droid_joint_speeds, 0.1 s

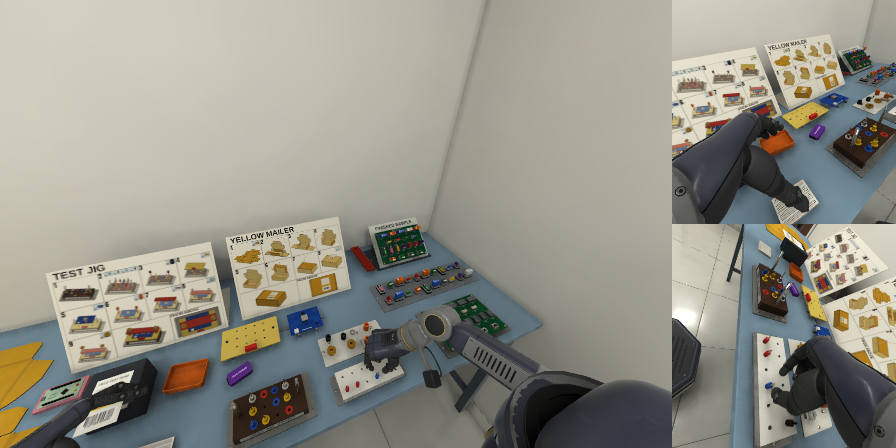R joints 94 58 -108 106 81 -57 -50, 366 -245 69, 0 0 -100, 50 87 0, 9, tips 15 29 124, 15 65 126, 6 43 74, -10 40 66, -21 39 59. L joints 100 38 -76 94 89 -77 -27, 412 303 147, 0 -56 -83, -94 29 -19, 96, tips 15 12 123, 21 -106 124, 4 -106 125, -13 -107 122, -28 -104 102. Torso joints 651. Base. Camera 116 -31 715, 80 -30 -53, -35 -94 0

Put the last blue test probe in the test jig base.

[0.00, -0.02, -0.01, -0.02, -0.01, 0.01, -0.02, 0.91, 0.000, 0.000, 0.000, 0.000, 0.000, 0.000, 0.000, 0.000, 0.000, 0.000, 0.000, 0.000, 0.000, 0.000, 0.000, 0.00, 0.00, 0.00, 0.00, 0.00, 0.00, 0.00, 0.00, 0.000, 0.000, 0.000, 0.000, 0.000, 0.000, 0.000, 0.000, 0.000, 0.000, 0.000, 0.000, 0.000, 0.000, 0.000, 0.000, 0.000, 0.000, 0.00]
